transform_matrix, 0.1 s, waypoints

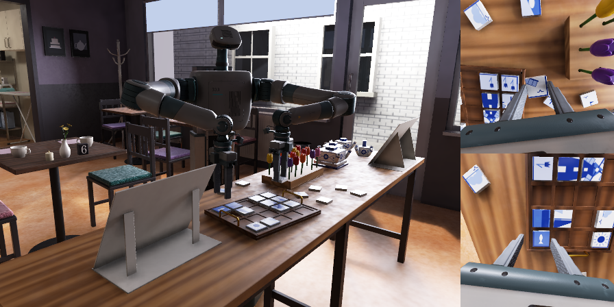R 592 -178 824, 0 0 -100, 98 22 0, 67. L 478 128 824, -1 0 -100, -54 84 1, 51. Base. Camera 1804 -591 1276, -91 33 -23, 34 94 1
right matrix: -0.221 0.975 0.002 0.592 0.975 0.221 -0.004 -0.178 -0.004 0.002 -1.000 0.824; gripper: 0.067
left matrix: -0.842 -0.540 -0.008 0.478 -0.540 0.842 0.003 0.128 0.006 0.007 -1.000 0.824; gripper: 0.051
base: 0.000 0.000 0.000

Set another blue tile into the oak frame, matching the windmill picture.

right matrix: 0.152 0.988 0.000 0.543 0.988 -0.152 -0.004 -0.156 -0.004 0.000 -1.000 0.835; gripper: 0.068
left matrix: -0.873 -0.487 0.002 0.555 -0.487 0.873 -0.001 0.126 -0.001 -0.002 -1.000 0.846; gripper: 0.042
